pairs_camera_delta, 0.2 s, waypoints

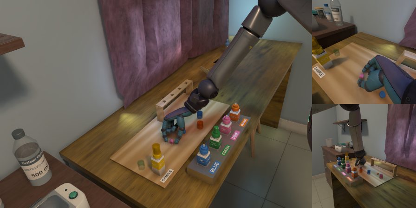R 60 136 916, -11 99 6, -93 -12 34, 14, tips 16 26 125, 15 67 125, 7 44 74, -10 40 66, -21 39 59. Base. Camera 635, -9 -84 -54

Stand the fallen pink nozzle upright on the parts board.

position x=+0 y=-2 z=+0 rotation rx=-6.1 ry=-0.9 rz=+1.3 grip=-1 thumb thumb_x=+0 thumb_y=+1 thumb_z=+0 index index_x=+0 index_y=+0 index_z=+0 middle middle_x=+0 middle_y=+0 middle_z=+0 ring ring_x=+0 ring_y=+0 ring_z=-1 little little_x=-1 little_y=+0 little_z=+0 | base forward=+0 left=+0 turn_left=+0.0
